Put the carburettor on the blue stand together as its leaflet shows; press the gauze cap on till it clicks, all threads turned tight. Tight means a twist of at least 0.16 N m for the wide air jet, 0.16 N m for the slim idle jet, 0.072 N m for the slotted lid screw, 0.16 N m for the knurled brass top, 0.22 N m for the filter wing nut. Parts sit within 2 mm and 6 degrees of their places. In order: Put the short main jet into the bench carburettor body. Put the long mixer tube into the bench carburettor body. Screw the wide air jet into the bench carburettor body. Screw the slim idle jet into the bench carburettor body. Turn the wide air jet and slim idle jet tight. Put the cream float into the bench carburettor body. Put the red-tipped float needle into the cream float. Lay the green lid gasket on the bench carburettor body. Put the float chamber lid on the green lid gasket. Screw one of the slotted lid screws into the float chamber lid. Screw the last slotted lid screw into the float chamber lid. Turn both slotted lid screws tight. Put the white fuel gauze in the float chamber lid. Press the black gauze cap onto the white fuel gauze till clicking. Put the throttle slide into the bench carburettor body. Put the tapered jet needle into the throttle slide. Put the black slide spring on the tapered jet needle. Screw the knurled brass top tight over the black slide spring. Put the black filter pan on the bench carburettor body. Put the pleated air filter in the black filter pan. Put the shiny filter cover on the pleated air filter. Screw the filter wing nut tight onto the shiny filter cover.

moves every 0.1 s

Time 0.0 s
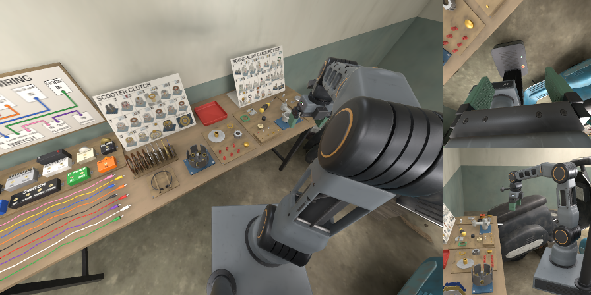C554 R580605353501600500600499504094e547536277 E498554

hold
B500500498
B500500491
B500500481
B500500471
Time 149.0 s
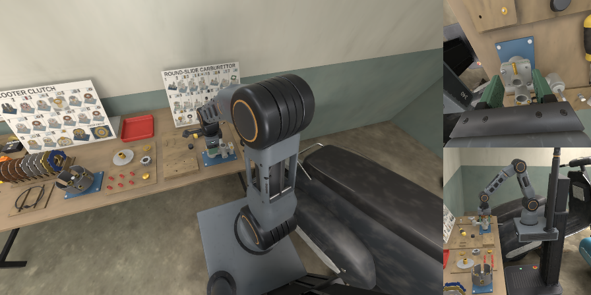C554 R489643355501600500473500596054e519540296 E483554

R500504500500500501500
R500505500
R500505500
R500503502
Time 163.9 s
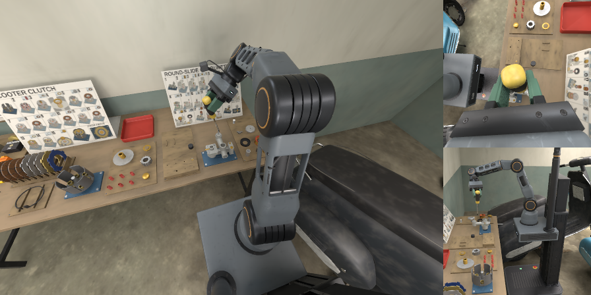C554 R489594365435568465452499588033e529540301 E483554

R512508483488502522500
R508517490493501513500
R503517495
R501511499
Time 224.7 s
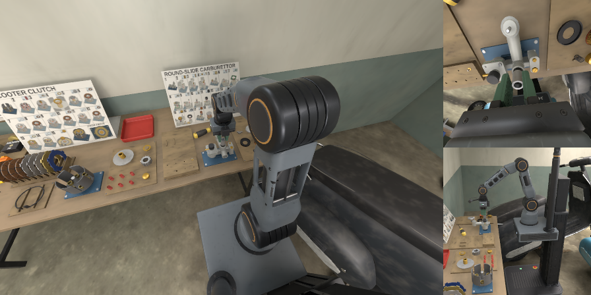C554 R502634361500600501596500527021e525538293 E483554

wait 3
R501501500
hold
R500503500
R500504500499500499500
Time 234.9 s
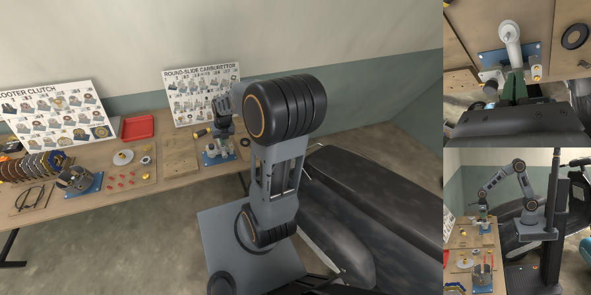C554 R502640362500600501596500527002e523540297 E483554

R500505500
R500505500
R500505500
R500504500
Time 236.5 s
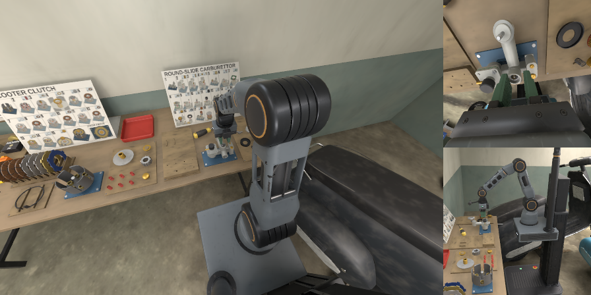C554 R506638362500600500597500525025e524539296 E483554

R547501504500507500500
R558509505500510500500
R561516505500511500500
R562519505500510500500
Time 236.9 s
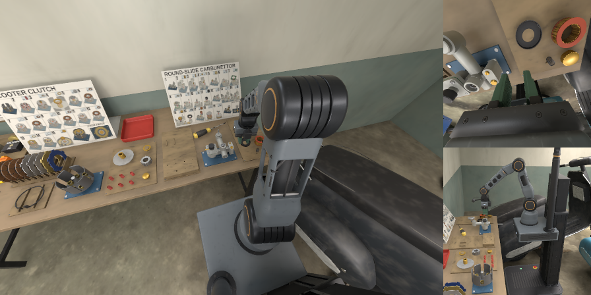C554 R530643364499600500599501511025e531539298 E483554

R558519504500509499500
R546520503501508499500
R531520503501505499500
R516516502500502499500
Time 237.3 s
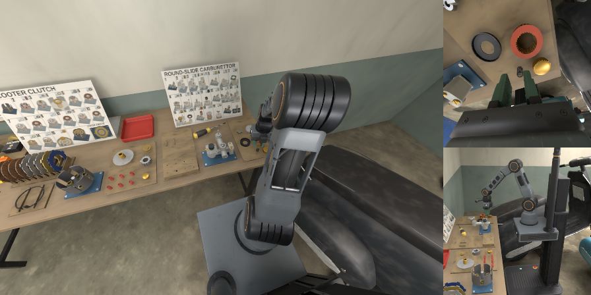C554 R547651365499600500600501502025e537542304 E483554

R505510501
hold
hold
hold
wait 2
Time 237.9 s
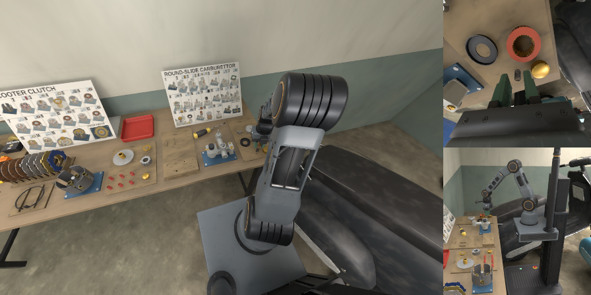C554 R547653365500600500600500502025e538543306 E483554

R500503499
R500506499
R500510500500501500500
R500512501
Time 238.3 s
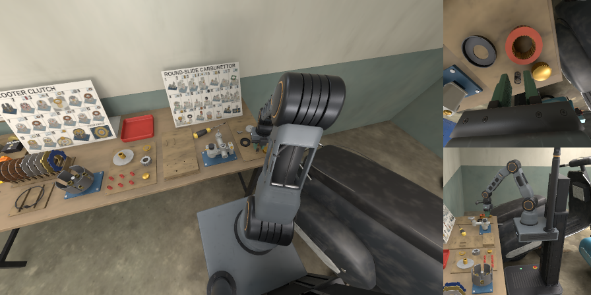C554 R547656365500600500600500501025e538544308 E483554

R499510500
R500506500
R500503500
hold
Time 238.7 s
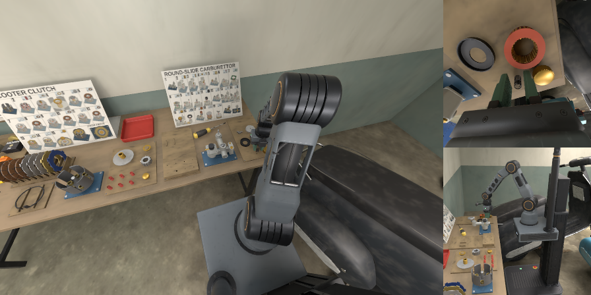C554 R547658365500600500600500501025e538545310 E483554

hold
R500500500500500500475
hold
hold
hold
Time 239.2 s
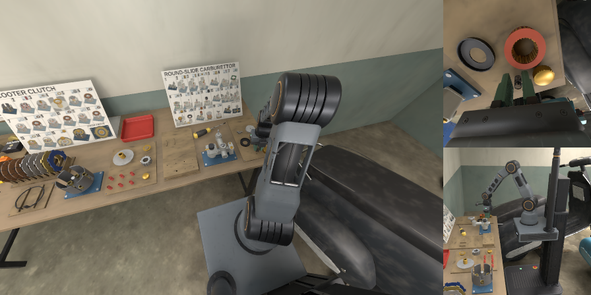C554 R547658365500600500600500501014e538545310 E483554

hold
hold
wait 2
R500496500
R500491500
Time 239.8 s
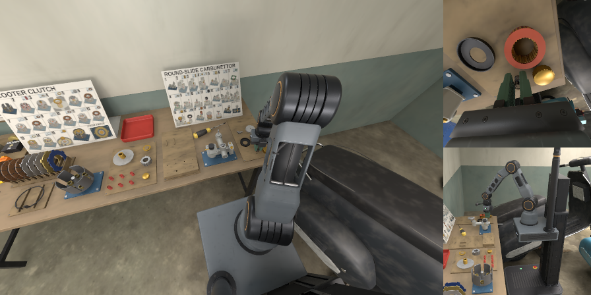C554 R547658365500600500600500501012e538544309 E483554

R498486500
R493483499500499500500
R475477498500496500500
R457472496500492500500
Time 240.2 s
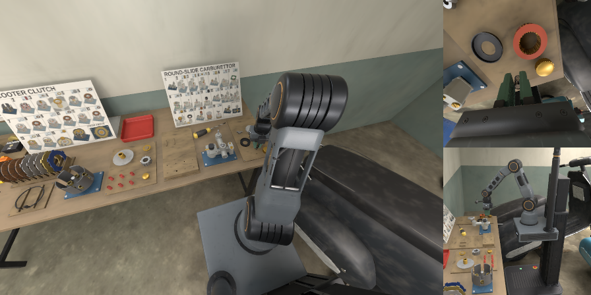C554 R543650365500600501600500503012e535542304 E483554

R446469495500490500500
R442468494500490501500
R439470494500490501500
R439476494499490500500
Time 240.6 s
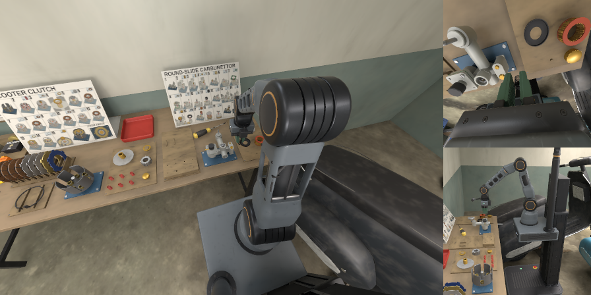C554 R519637363500600501598499518012e529538294 E483554

R449490495499492500500
R463503496500494501500
R480508498500496501500
R493508499
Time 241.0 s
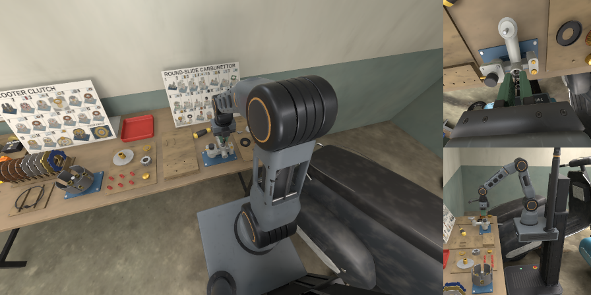C554 R503636361501600501596499527012e525538294 E483554

R499505500
hold
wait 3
R500501500
R500502500
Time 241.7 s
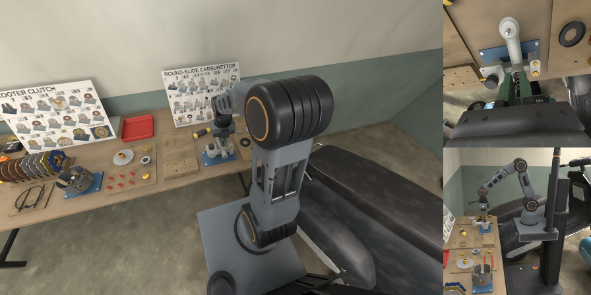C554 R502637361500600501596500528012e524539295 E483554

R500503500
R500504500
R500505500
R500505500
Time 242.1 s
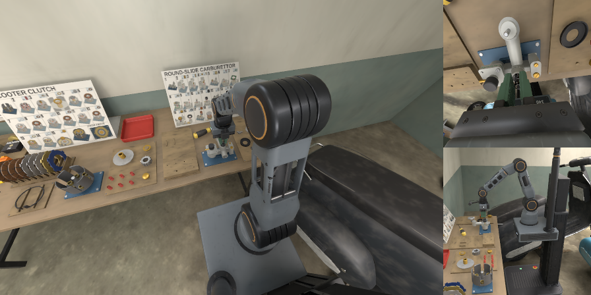C554 R502639361500600501596500528012e524539296 E483554

R500505500
R500504500
R500503500
R500503500
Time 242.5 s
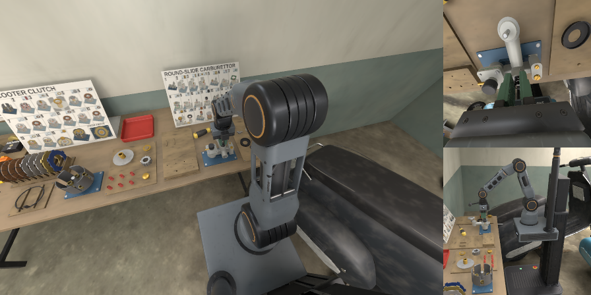C554 R502641361500600501596500528012e524539297 E483554

R500504500
R501505500
R501504500
R500503500
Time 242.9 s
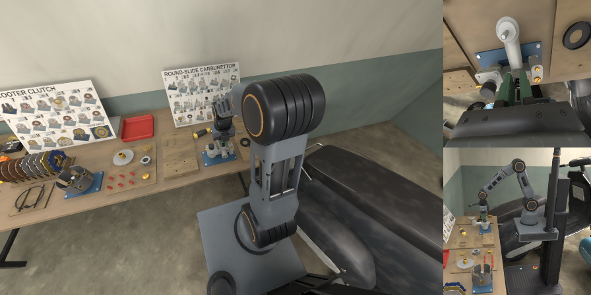C554 R502642361500600501596500528012e523540298 E483554

R500502500
hold
hold
R500501500500500500511
hold
